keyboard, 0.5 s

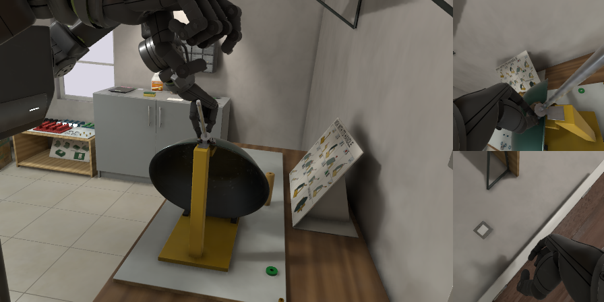R -6 30 353, 63 77 -10, 76 -64 -12, 10, tips 14 23 90, 14 56 92, 5 36 62, -9 34 55, -18 33 50. L -38 221 742, 0 100 0, -87 0 -50, 0, tips 13 -33 104, 14 -45 105, 5 -37 56, -9 -34 51, -18 -33 46. Base. Camera 538, 3 33 94, 100 -8 0

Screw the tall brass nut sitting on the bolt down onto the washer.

L> e37 index 0 1 0 middle 0 -1 -2 ring 0 -1 -2 little 0 -1 -2
